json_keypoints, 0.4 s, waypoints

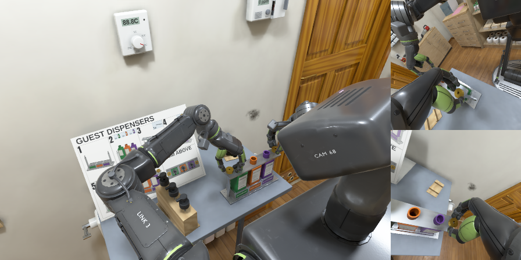R 403 -274 1050, -1 1 -100, 96 -27 -1, 25, tips 18 28 124, 23 66 124, 7 69 125, -9 40 57, -22 41 52. L 404 -68 1052, 0 1 -100, 50 87 1, 25, tips 19 -27 124, 24 -70 125, 5 -65 124, -10 -41 57, -22 -40 52. Base. Camera -63 295 1625, 73 -37 -58, -48 -87 -4
{"right": {"points": [404.2, -275.7, 1169.7, 381.7, -268.2, 1050.0, 424.9, -280.4, 1049.5], "thumb": [17.9, 27.5, 123.8], "index": [23.5, 65.6, 124.0], "middle": [6.6, 69.1, 125.3], "ring": [-9.5, 40.5, 56.8], "little": [-22.0, 40.7, 52.3]}, "left": {"points": [404.1, -69.5, 1171.6, 415.2, -48.7, 1051.7, 392.5, -88.0, 1051.4], "thumb": [18.9, -27.4, 123.7], "index": [23.9, -70.5, 125.2], "middle": [5.0, -65.1, 124.5], "ring": [-10.1, -41.4, 57.2], "little": [-22.0, -40.0, 52.1]}, "base": [0.0, 0.0, 0.000]}

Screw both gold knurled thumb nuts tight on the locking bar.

{"right": {"points": [402.7, -274.9, 1173.2, 382.5, -284.4, 1053.1, 422.5, -263.7, 1053.2], "thumb": [18.0, 27.0, 123.9], "index": [23.3, 64.6, 123.8], "middle": [6.7, 68.6, 125.2], "ring": [-9.5, 40.5, 58.2], "little": [-21.9, 40.7, 53.4]}, "left": {"points": [402.2, -69.0, 1173.4, 397.7, -44.0, 1053.7, 406.3, -91.6, 1053.2], "thumb": [16.5, -25.3, 123.7], "index": [23.5, -68.8, 125.2], "middle": [5.5, -67.9, 124.5], "ring": [-10.1, -41.4, 60.2], "little": [-21.0, -40.0, 54.6]}, "base": [0.1, 0.2, 0.000]}
